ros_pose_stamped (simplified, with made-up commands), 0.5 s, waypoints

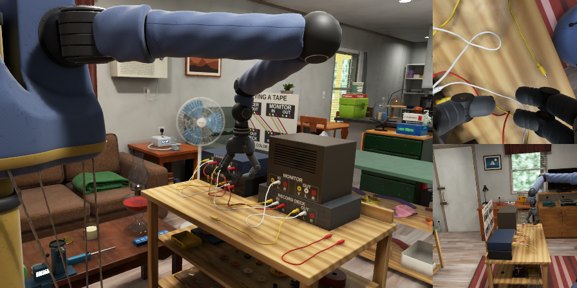R 631 -335 956, 5 3 -100, -74 67 -1, 22, tips 0 -23 158, 15 22 160, -15 21 160. Base. Camera -414 -1041 1319, 77 61 -18, 62 -78 3
pose: {position: {x: 0.6312, y: -0.3352, z: 0.9564}, orientation: {x: -0.404, y: 0.914, z: 0.005, w: 0.028}}
gripper: {position: 0.0218}
thumb: {thumb_x: 0.0000, thumb_y: -0.0228, thumb_z: 0.1584}
index: {index_x: 0.0152, index_y: 0.0217, index_z: 0.1599}
middle: {middle_x: -0.0152, middle_y: 0.0214, middle_z: 0.1601}
base: {forward: 0.0000, left: 0.0000, turn_left: 0.000}

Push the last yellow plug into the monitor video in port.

pose: {position: {x: 0.5685, y: -0.2993, z: 0.9200}, orientation: {x: -0.637, y: 0.771, z: 0.004, w: 0.005}}
thumb: {thumb_x: 0.0000, thumb_y: -0.0231, thumb_z: 0.1583}
index: {index_x: 0.0152, index_y: 0.0215, index_z: 0.1598}
middle: {middle_x: -0.0152, middle_y: 0.0209, middle_z: 0.1599}
